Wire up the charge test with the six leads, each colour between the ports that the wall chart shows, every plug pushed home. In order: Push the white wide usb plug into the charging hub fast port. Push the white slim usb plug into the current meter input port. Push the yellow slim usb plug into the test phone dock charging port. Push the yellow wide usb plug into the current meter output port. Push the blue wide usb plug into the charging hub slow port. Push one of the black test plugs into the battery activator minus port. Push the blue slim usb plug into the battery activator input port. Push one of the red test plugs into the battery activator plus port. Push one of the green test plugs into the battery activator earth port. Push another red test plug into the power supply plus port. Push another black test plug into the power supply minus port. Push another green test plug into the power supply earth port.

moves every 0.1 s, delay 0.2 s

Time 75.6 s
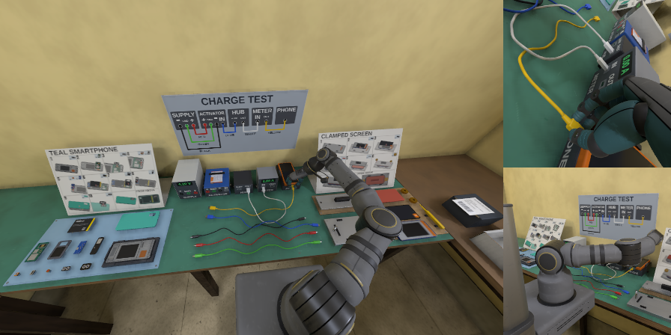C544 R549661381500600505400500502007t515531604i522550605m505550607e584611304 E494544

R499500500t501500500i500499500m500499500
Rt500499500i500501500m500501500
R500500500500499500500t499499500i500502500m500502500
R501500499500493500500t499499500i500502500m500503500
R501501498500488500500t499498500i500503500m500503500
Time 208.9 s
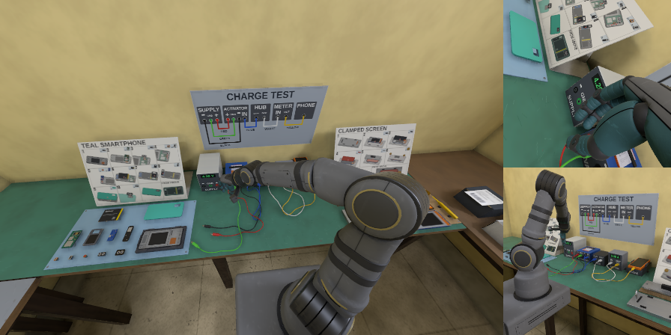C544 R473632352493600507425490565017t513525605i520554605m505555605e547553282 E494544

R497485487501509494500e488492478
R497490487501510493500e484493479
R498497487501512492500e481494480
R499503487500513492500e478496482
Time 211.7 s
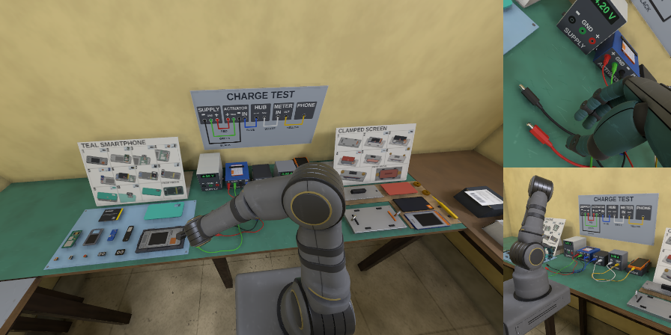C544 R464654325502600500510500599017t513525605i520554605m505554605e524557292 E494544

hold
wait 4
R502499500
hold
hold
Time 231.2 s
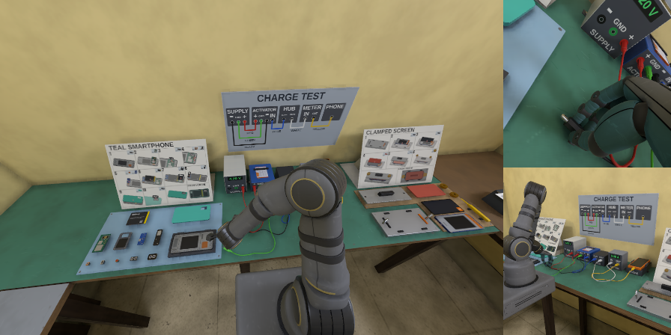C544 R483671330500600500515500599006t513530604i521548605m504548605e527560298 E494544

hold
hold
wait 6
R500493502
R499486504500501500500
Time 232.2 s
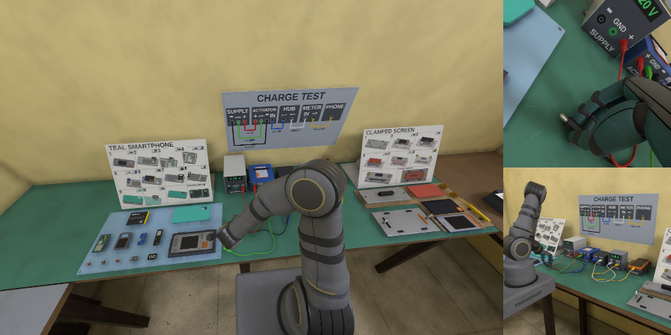C544 R483671330500600500515500599006t513530604i521548605m506548605e527560297 E494544

R499478506500504500500
R499476508500508500500
R497475511500513500500
R496478514500517500500
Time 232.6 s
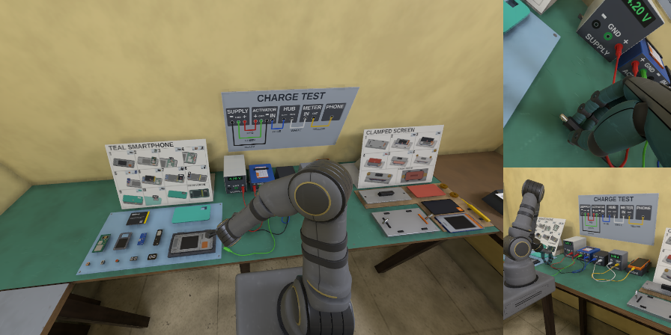C544 R482665331500600500518500598006t513530604i521548605m506548605e528556292 E494544

R495481517500520500500
R495485520500520500500
R494490522500520500500
R493494524500520500500
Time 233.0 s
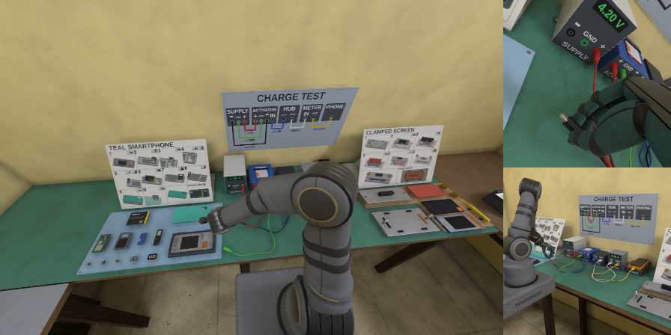C544 R481657337500600500540500592006t513530604i521548605m506548605e527557293 E494544

R493497525500520500500
R493499525500520500500
R493501525500519500500e488522525
R493502525500519500500
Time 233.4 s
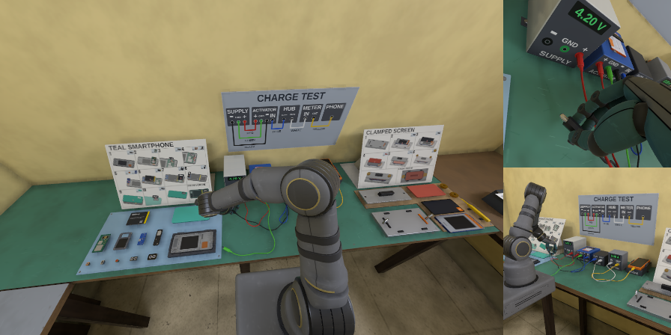C544 R478655346500600499562500578006t513530604i521548605m506548605e523563302 E494544

R493502524501519500500
R494501521501517500500
R496501514501511500500
R499500507500505500500
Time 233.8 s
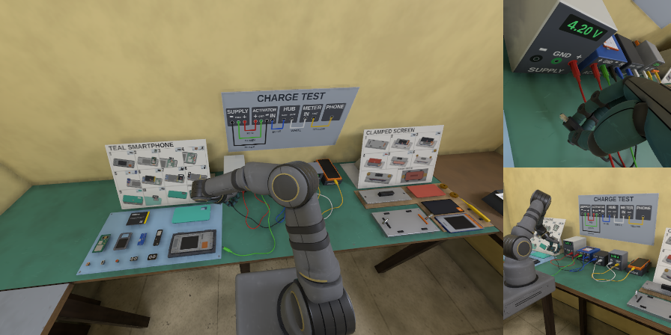C544 R475656355500600500580500560006t513530604i521548605m506548605e518572309 E494544

hold
hold
hold
R500503506500506500500
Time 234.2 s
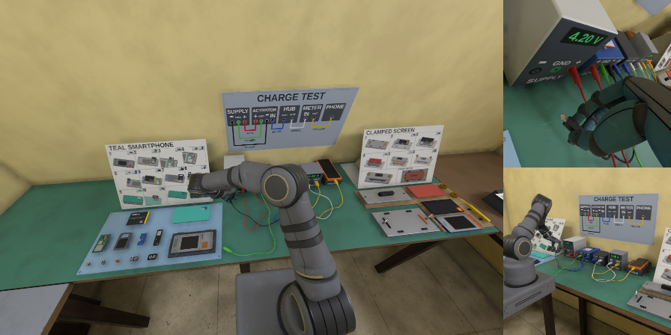C544 R474656357500600499584500555006t513530604i521548605m506548605e517573310 E494544

R499506511500513500500
R497509516500518500500
R497508516501519500500
R497508517501519500500
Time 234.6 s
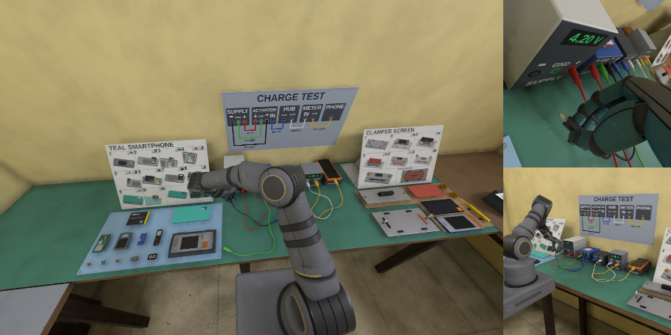C544 R474657360500600499589500546006t513530604i521548605m506548605e514578313 E494544

R498507517500518500500
R498506517500516500500
R498505517500514500500
R499503515
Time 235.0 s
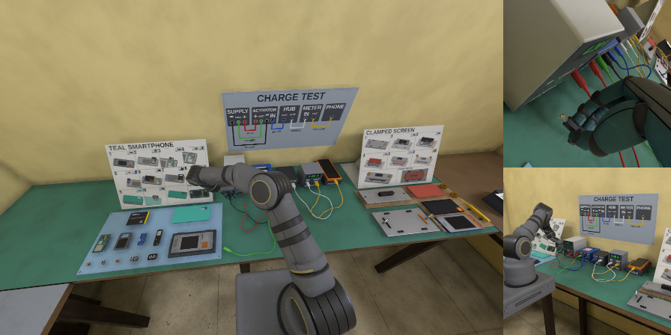C544 R472660366500600499597500523006t513530604i521548605m506548605e508588316 E494544

R500502512
R500500509
R500500507501500500500
R499500506
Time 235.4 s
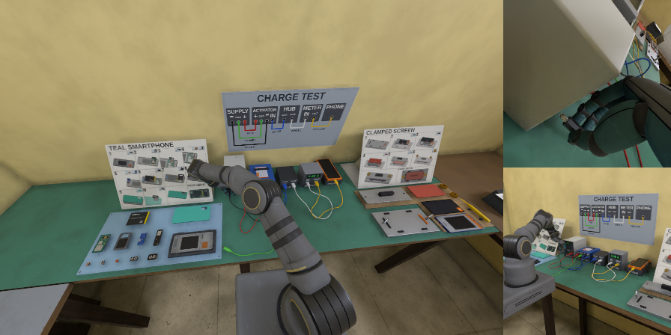C544 R472662371501600499599500513006t513530604i521548605m506548605e504595317 E494544

R499499506
hold
hold
hold
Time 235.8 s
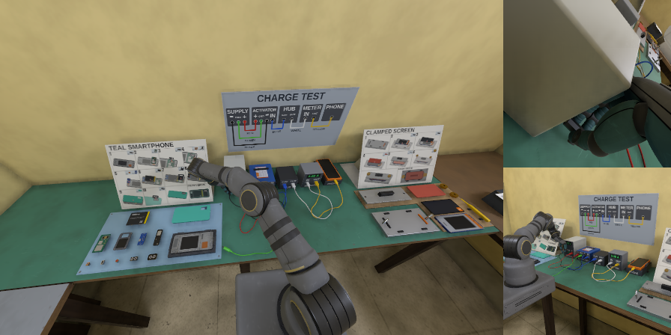C544 R471662374501600500599499513006t513530604i521548605m506548605e503597317 E494544

R499499504
R499499506
R498500508
R498500509
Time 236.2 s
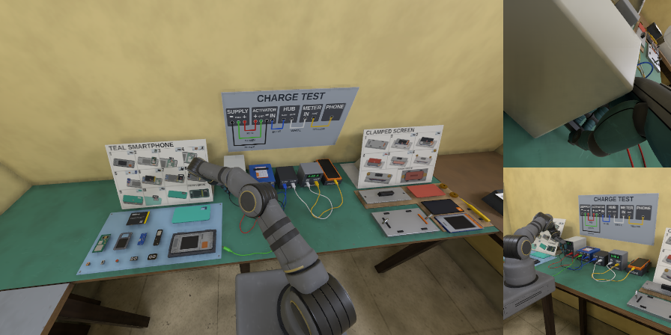C544 R471662374501600500599499513006t513530604i521548605m506548605e502598317 E494544

R498500509
R499500508
R499500508502500501500t505525488
R499500508504499501500
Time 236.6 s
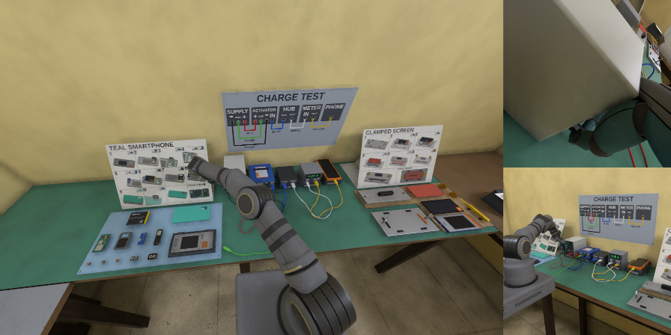C544 R471662376501600500599499512006t513530604i520549605m506548605e500600318 E494544

R499500508506499501500i498491497
R499499508506499501500m499490495
Ri499491497
R500499506502499501500t508524489
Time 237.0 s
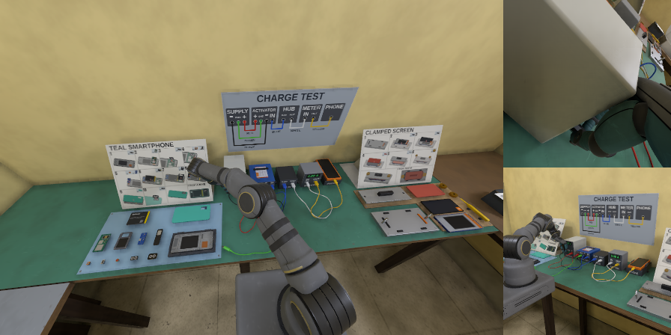C544 R470662377500600507599499512006t511531604i520550606m505549605e502597318 E494544

R501500504
R502500502
R502500500e506497503
R502499499e506497502
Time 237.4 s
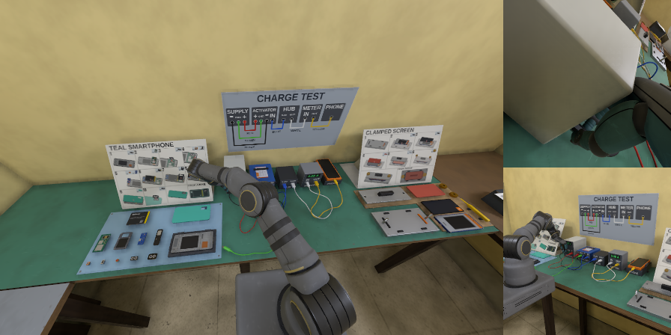C544 R471662376499600508599500513006t512531604i521550606m505550605e503595317 E494544

R502500499
hold
Ri498491497
Rt505524489i498492497
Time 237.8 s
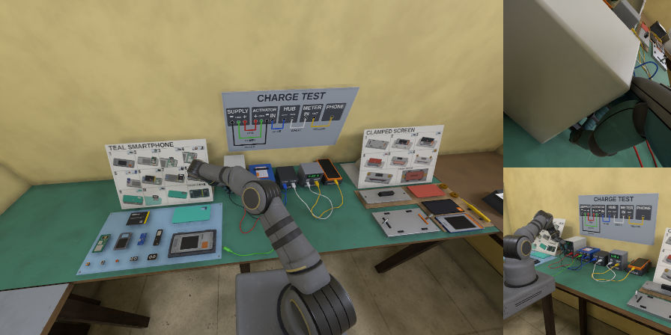C544 R471662375499600508599500513006t513531604i521550606m505549605e505594317 E494544

hold
Rt504519492i499494498m500492496
Rt501506498i500498500m500497499
R502499501t500499500i500501500m500501500
Rt500499500i500501500
R501497500t500499500i500502500m499502500
R501492496t501499500i500503500m500503500
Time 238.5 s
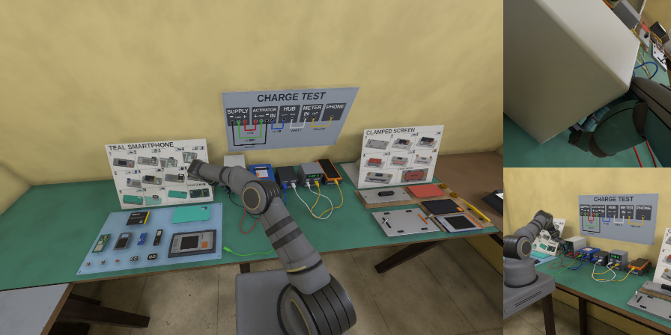C544 R471661375499600508599500513010t512529604i521551606m506551605e505594317 E494544

R501486492t501497500i500505500m500504500
R502480484m500502500
R503477476500499500500t500497500i499502500
R504479468499492500500i499500500
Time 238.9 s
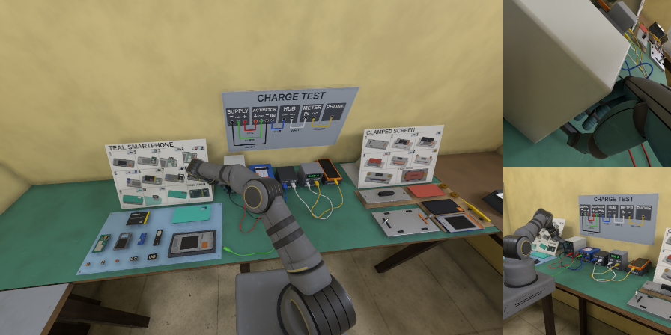C544 R471657372499600509599500513016t513526604i521555606m505554605e506590316 E494544

R505483462499485499500i499499499
R505489458498481499500
R505493456498479498500e519467481
R505496456497479499500
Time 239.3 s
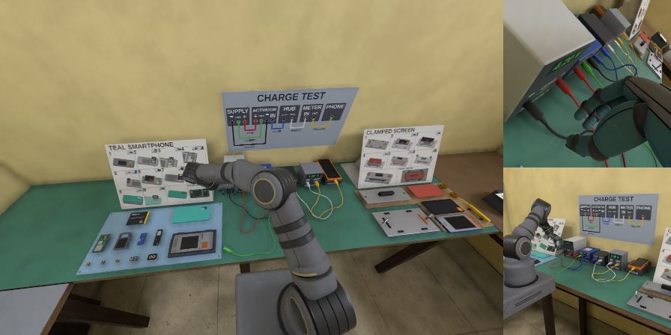C544 R473651359499600508596499529017t513525604i520555605m505554605e513575310 E494544

R505497456498479499500
R505499456498479499500
R505499456498479498500
R504500457497479498500
